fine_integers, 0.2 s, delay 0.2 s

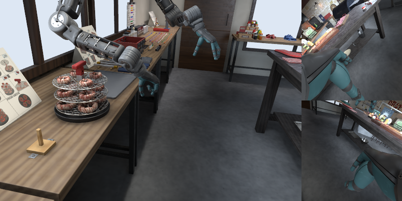R 409 -277 954, -14 12 -98, 61 79 1, 20, tips 15 22 125, 15 71 126, 6 44 74, -10 40 66. L 561 45 1103, 0 0 -100, -100 0 0, 96, tips 15 12 123, 21 -106 124, 4 -106 125, -13 -107 122. Base. Camera 914 -1126 1368, -45 79 -42, 86 52 5
40888,-27680,95414,-9571,-28042,-1022,2024,1547,2231,12457,1526,7143,12551,638,4365,7366,-976,4009,6586,56148,4460,110253,22212,-22203,-8,9600,1506,1198,12309,2109,-10565,12424,397,-10618,12530,-1254,-10690,12154,0,0,0

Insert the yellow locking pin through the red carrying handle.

32944,-26089,95445,-5177,-28793,-766,1988,1535,2217,12458,1518,7129,12548,634,4376,7388,-980,4060,6576,56155,4442,110261,22222,-22205,-16,9600,1504,1197,12309,2111,-10564,12424,396,-10617,12530,-1256,-10690,12154,-8,12,0
